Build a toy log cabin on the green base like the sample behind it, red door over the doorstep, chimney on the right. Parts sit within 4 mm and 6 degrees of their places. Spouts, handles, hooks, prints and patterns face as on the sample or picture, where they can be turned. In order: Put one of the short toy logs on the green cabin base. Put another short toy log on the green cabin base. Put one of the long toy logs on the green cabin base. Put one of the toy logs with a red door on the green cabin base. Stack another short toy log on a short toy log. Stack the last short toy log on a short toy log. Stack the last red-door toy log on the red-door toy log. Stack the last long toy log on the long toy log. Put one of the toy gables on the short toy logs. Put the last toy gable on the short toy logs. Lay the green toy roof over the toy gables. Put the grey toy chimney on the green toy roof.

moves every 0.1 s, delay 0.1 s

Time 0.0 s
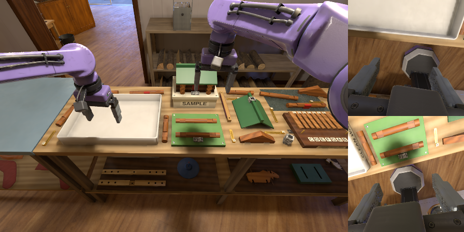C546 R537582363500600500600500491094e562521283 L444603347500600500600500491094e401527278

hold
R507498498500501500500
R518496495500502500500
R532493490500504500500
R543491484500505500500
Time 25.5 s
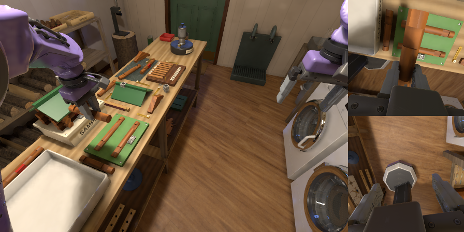C546 R590571333500600500595500469094e593507249 L435598348500600499534501594027e460510276

R499500500
hold
hold
L500513499
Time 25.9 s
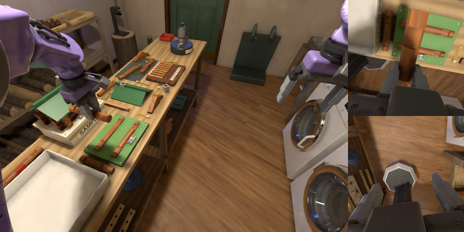C546 R590571333500600500595500469094e593507249 L436598348500600499534501594027e461510276

L500527499
L500544499
L500553499
L500559498
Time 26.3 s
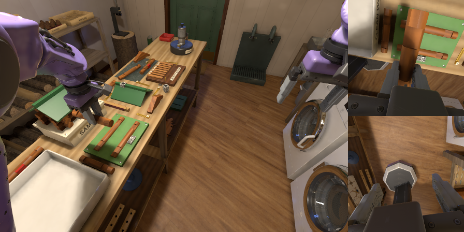C546 R590571333500600500595500469094e593507249 L436609348500600499534501594027e460513281

L500558497
L500548497
L500536498
L500520499
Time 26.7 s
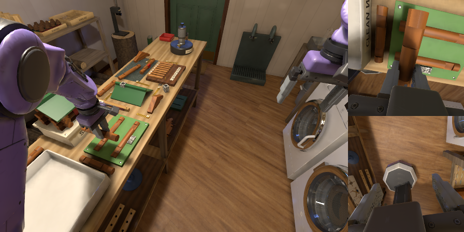C546 R590571333500600500595500469094e593507249 L436628347500600499534501594027e459519289

hold
hold
hold
hold
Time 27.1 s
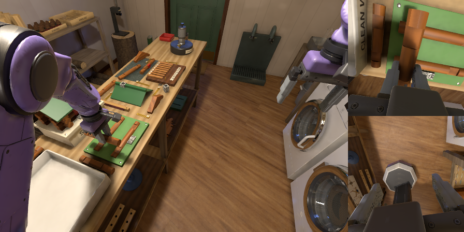C546 R590571333500600500595500469094e593507249 L436632347500600499534500594027e458520291

hold
L500503500496500502500
L500507500492500503500
L500509500489500504500
L500509501488500505500
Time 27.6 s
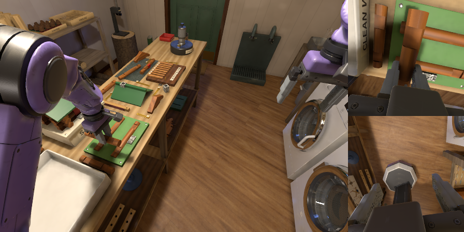C546 R590571333500600500595500469094e593507249 L436634347497600492534509594027e460523294

L500509501488500505500
L500509501488501505500
L500508501489501505500
L500509501489501505500e497519515
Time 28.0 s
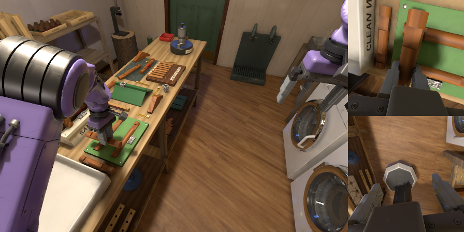C546 R590571333500600500595500469094e593507249 L436637347491597477533525591027e463531299

L500517501489500505500
L500525502489500504500
L501528501
L501525501497501501500
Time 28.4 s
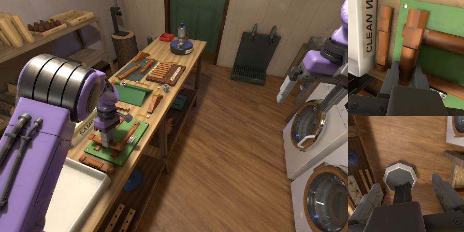C546 R590571333500600500595500469094e593507249 L436645348486592464532539587027e461540306

L500519500
L500513500
L500507500
L500503500
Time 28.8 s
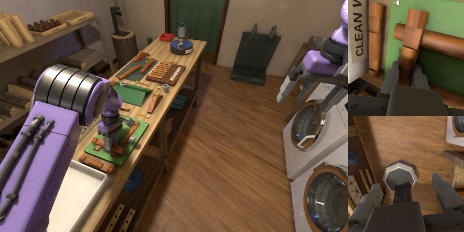C546 R590571333500600500595500469094e593507249 L436650348486592464532539586027e461544308

hold
hold
L500501500502500499519
L500501501505500498500
L501500502508500497500
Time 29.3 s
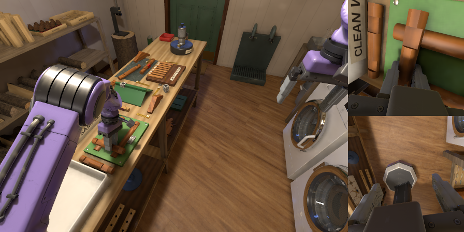C546 R590571333500600500595500469094e593507250 L435650348487593466533536587046e460542308

L501502506509499497500
L501491505509499496500
L501478504509500496500
L501461501509500497500
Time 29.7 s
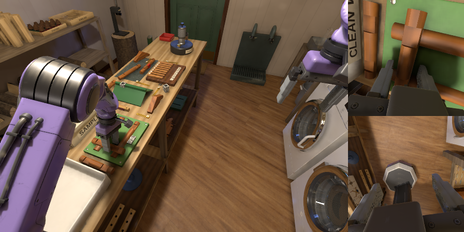C547 R590571333500600500595500469094e593507249 L436647348491597477534525591046e460536303

L500452496508500497500
L498456482508500497500
L495469467508500496500
L493484454508500497500
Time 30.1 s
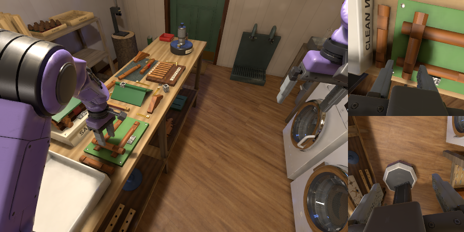C546 R590571333500600500595500469094e593507249 L435632344495599487535513593046e459521292

L492494451508500497500
L493499457508500497500
L495500468507500497500
L497500482504500498500
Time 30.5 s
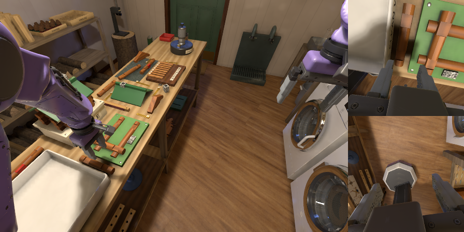C546 R590571333500600500595500469094e593507250 L433631328499600499535501594046e456511280

hold
hold
L500500500500500500500
L500500500
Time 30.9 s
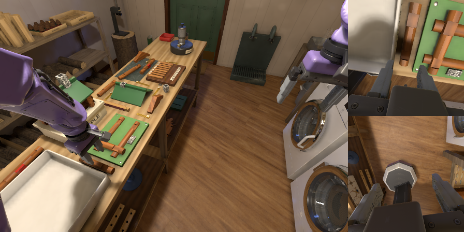C546 R590571333500600500595500469094e593507249 L433631326500600500535501594046e455510278

hold
L500500501499500500488
L496501504497500501500
L493503508494500502500
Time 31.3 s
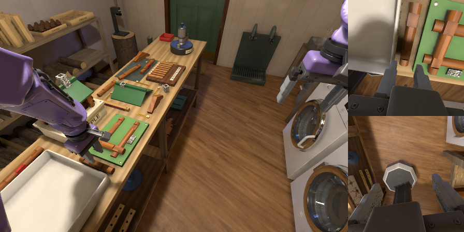C546 R590571333500600500595500469094e593507249 L433631327500600499535501594034e455511280

L490504511492500503500
L489504512491500503500
L488503512491500504500
L489504510492500504500
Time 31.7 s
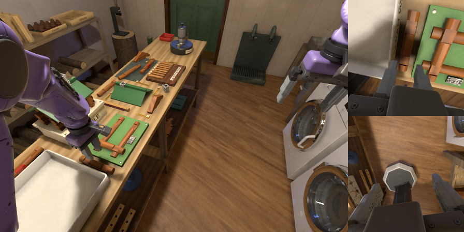C546 R590571333500600500595500469094e593507249 L428632331495599486535514593034e456516286

L491510507
L493516504497500501500
L495523500
L497527497
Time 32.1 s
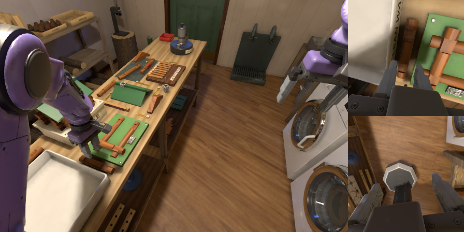C546 R590571333500600500595500469094e593507249 L426637333494598482535519592034e456521293

L498529495
L498529494
L498528495
L498526495
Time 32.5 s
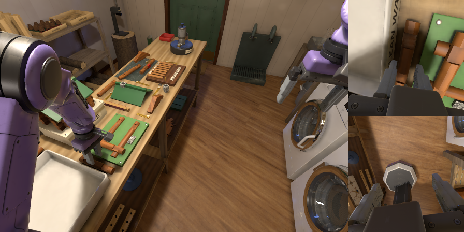C546 R590571333500600500595500469094e593507249 L425648331494598482535519592034e454526298

L499522496
L499518497
L500511498
hold
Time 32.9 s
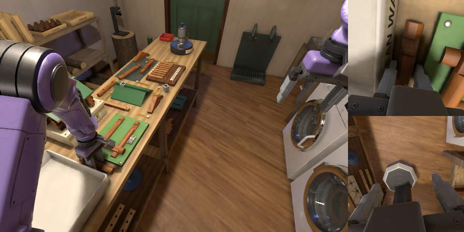C546 R590571333500600500595500469094e593507249 L425655330494598482535519592034e452530301

hold
L500500499500500500484
hold
hold
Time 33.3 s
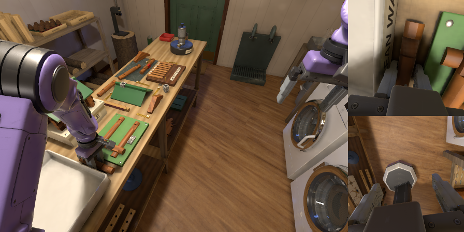C546 R590571333500600500595500469094e593507249 L425655330494598483535518592027e452530301

hold
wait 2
L500487500501500500500
L500473501502500499500
L501456502503500499500
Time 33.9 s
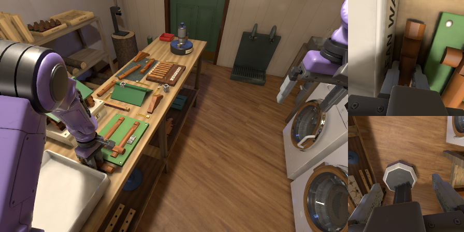C547 R590571333500600500595500469094e593507249 L425651330494598484535517592027e453527298

L502446504504500498500
L506443513
L509447524503500499500
L515459539503500499500e511495492
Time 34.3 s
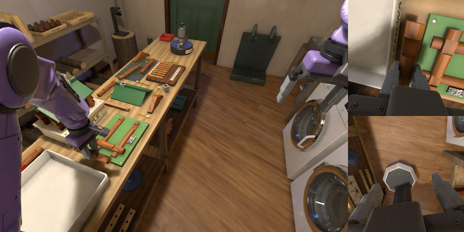C546 R590571333500600500595500469094e593507250 L427632334496599488535513593027e455517289

L519472550503500499500
L522486556503500498500
L522496559504500498500
L522503559504500498500
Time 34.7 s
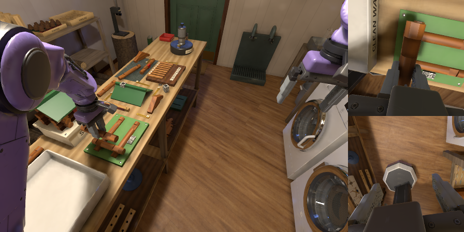C546 R590571333500600500595500469094e593507249 L433624353497600492535509593027e456521292

L523507559504500499500
L523512557504500499500
L522516555505500499500
L518518545505500498500
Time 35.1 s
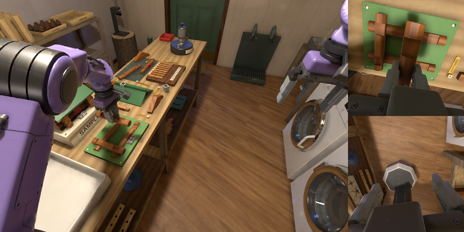C546 R590571333500600500595500469094e593507249 L442628374498600496535505593027e456534303

L513515534505500498500
L507510519
hold
L500501501
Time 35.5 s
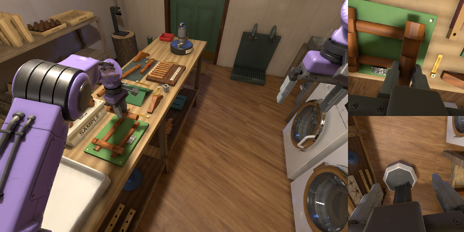C546 R590571333500600500595500469094e593507249 L445632382500600500535500594027e455541307

hold
hold
L499513500495500502500
L499526500491500504500
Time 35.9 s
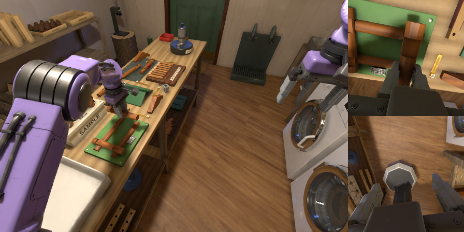C546 R590571333500600500595500469094e593507249 L445633383500600499535501594027e455542308

L499537499487500505500
L499538500488500505500
L500532499492500503500
L500524499
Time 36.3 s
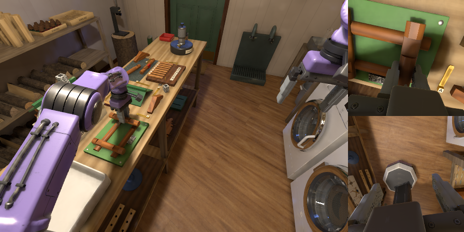C547 R590571333500600500595500469094e593507249 L445646382494598484535517592027e453559313

L500516499
L500511499500500500500
L500507500
hold
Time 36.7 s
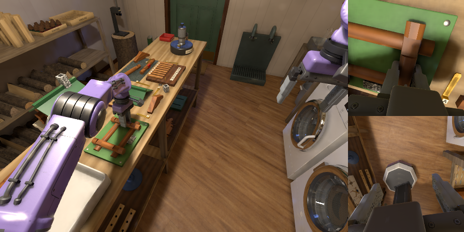C546 R590571333500600500595500469094e593507249 L445650382494598483535518592027e453563315

hold
hold
L500501500500500500519
L500501500501500500500
L500500501
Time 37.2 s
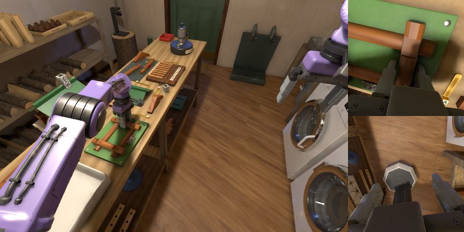C546 R590571333500600500595500469094e593507249 L445651382494598483535518592046e453563314

L500496500501500499500
L500484500501500499500
L499472499502500499500
L493460493502502500500
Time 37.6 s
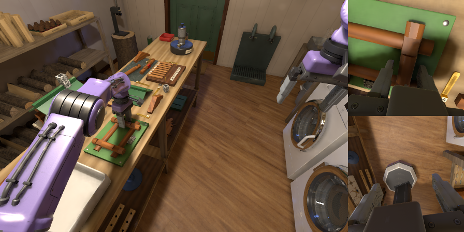C546 R590571333500600500595500469094e593507249 L445646382495599485535516592046e453559313

L485456484501505500500
L473463471501509500500
L463476462501513499500e497450478
L456488455501515499500
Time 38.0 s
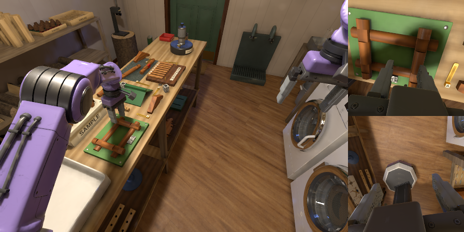C546 R590571333500600500595500469094e593507249 L436633374494599488544513589046e453540307

L454495453500516499500
L454498453500516500500
L454500453500516500500
L455499453501515499500
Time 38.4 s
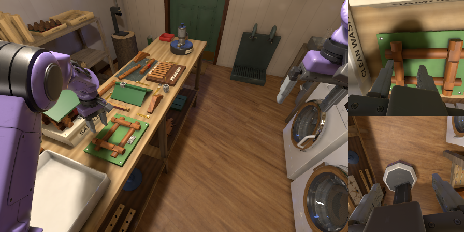C546 R590571333500600500595500469094e593507249 L420632357493599491561512578046e448527299

L455499453501515499500
L455499453501515499500
L455500453500516499500
L455500453500516499500
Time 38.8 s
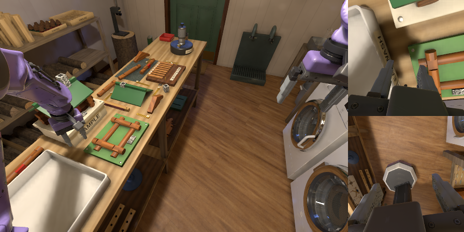C546 R590571333500600500595500469094e593507249 L404632340493600494575510566046e437519291

L455500454500516499500
L455499453500515500500
L455499454500515500500
L455499454500515499500
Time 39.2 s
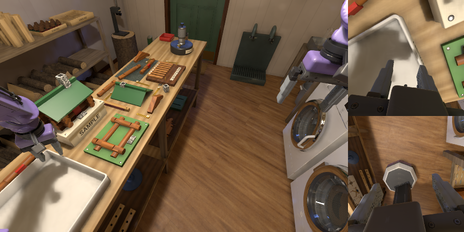C546 R590571333500600500595500469094e593507249 L388631323493600496586508550046e425514280

L455499454500515499500
L455500453500516499500e471497469
L455500453500516499500e478499475
L455499453500515499500e483500482
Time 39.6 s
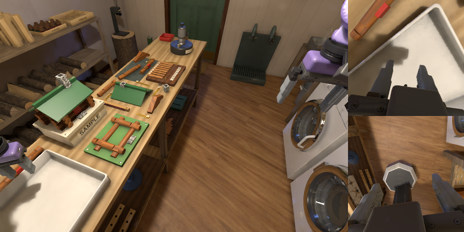C546 R590571333500600500595500469094e593507249 L372631306494600498595506532046e414513269

L455498454500515499500e486502486
L455498454500515500500e486503488
L455499453500516499500e484506490
L454499453500516499500e483508491
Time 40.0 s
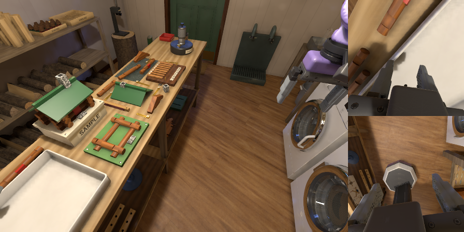C546 R590571333500600500595500469094e593507249 L354631287496600500599504511046e408514264

L454500453500516499500e481510493
L455500453500515500500e480512494
L455499454500515500500e480514496
L456499453499516499500e478517498
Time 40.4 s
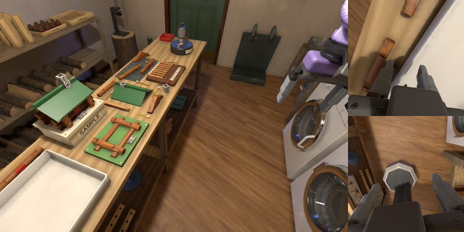C546 R590571333500600500595500469094e593507249 L340631272497600501600503494046e401518261

L455499453499516499500e477521499
L455499453499516499500e476524500
L457499455499515499500e476527500
L464499463499513499500e479525500
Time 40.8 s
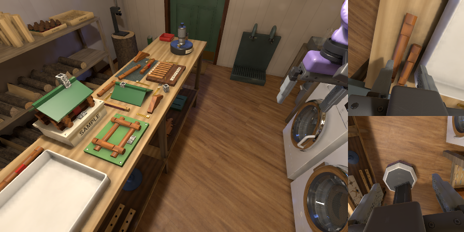C546 R590571333500600500595500469094e593507249 L324631255500600500597501474046e392527260

L473499472500509500500e483521499
L485499484500505500500e491512500
hold
hold
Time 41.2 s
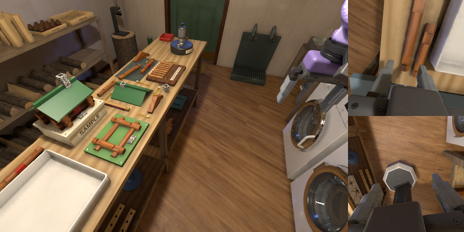C546 R590571333500600500595500469094e593507249 L317631247500600500594500466046e388532260

hold
L500500500
L501501501500500500489
L506505508500501500500e503500509
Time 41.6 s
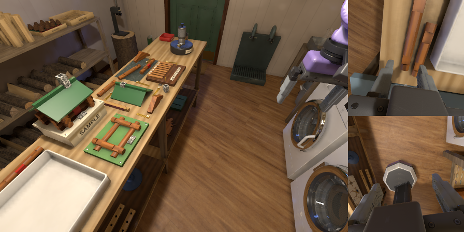C546 R590571333500600500595500469094e593507249 L317631247500600500594500466038e388532260

L511512517500502500500e505502518
L514522524e504508526
L514531526e501513523
L509538519e495517515
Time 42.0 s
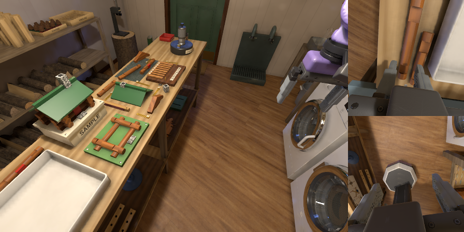C546 R590571333500600500595500469094e593507249 L321637255500600500593500464035e388535267

L505540511
L501536503
L500531500
L500524500
